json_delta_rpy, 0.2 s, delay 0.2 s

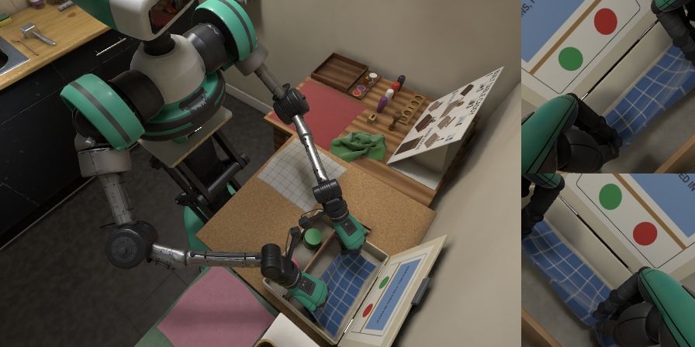R 606 -137 62, 8 0 -100, 97 22 8, 0, tips 14 40 125, 25 48 125, 3 48 125, -10 42 56, -22 42 51. L 606 30 61, 8 0 -100, -97 22 -8, 0, tips 14 -42 125, 24 -49 125, 5 -51 125, -10 -42 57, -22 -42 51. Base. Camera 631 -310 926, -39 38 -84, 77 64 -7

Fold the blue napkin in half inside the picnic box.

{"left": {"position": {"x": -1.5, "y": -0.4, "z": -8.2}, "rotation": {"roll": -0.2, "pitch": 1.0, "yaw": 0.0}}}
